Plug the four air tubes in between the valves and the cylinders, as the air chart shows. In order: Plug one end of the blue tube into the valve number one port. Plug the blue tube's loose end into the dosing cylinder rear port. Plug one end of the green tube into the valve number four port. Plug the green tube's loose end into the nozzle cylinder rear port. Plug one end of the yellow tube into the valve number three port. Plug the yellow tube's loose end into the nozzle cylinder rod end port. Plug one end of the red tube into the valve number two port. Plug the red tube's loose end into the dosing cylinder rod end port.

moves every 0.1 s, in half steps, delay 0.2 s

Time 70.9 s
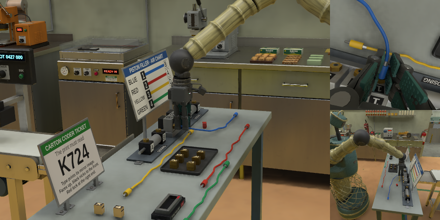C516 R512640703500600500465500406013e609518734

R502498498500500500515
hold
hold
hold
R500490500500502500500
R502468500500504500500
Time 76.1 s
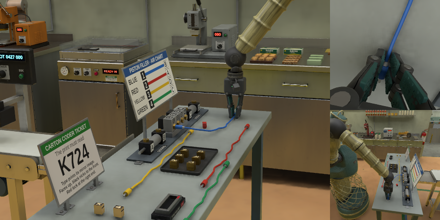C516 R567648767500600499406500535013e644499748

R520456441494518504500
R523464413492522504500
R520476397490522503500
R514486393490524503500e506466460
R506490392490526505500e500470460
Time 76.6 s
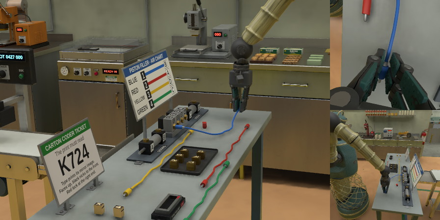C516 R571638749496600495413499549013e651489740

R496490392490526505500e495474456
R491488391490528507500e493476455
R480486393489530509500e489478453
R474486396487532511500
R468488400487532511500
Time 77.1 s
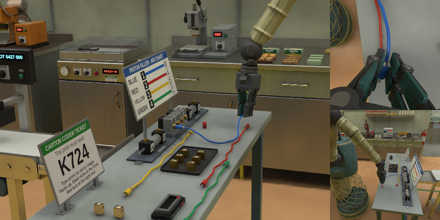C516 R570635720488599488429499570013e649481726

R461486408489534513500
R457486419489534515500
R454488429491534515500
R452490439491534515500
R449490447491532517500
